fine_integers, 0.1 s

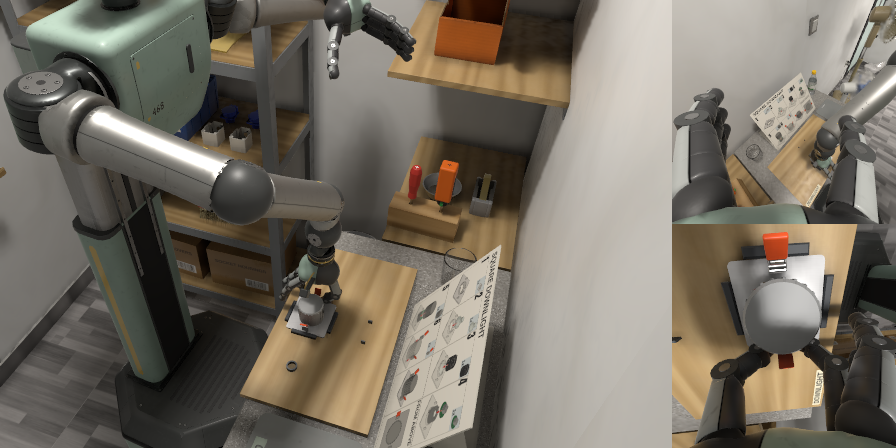R 446 -10 44, -7 0 -100, -99 -10 7, 9, tips 0 -14 143, 23 78 145, 0 12 146, -23 88 141. L 493 131 601, 69 -60 -41, -70 -69 -16, 126, tips 0 76 145, 23 -74 147, 0 -74 147, -23 -74 147. Camera 799 -782 1085, -27 68 -69, 92 39 2
44611,-959,4436,22936,-20806,-841,916,0,-1450,14331,2303,7780,14487,0,1236,14613,-2303,8775,14088,49349,13143,60094,21796,-10475,15061,12610,0,7575,14485,2303,-7409,14653,0,-7409,14653,-2303,-7409,14653

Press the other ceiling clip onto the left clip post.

44608,-915,3974,22942,-20811,-834,0,0,725,13206,2303,7797,14476,0,-2311,12492,-2303,8894,14039,49327,13137,60086,21802,-10481,15069,12610,0,7575,14485,2303,-7410,14652,0,-7410,14652,-2303,-7410,14652
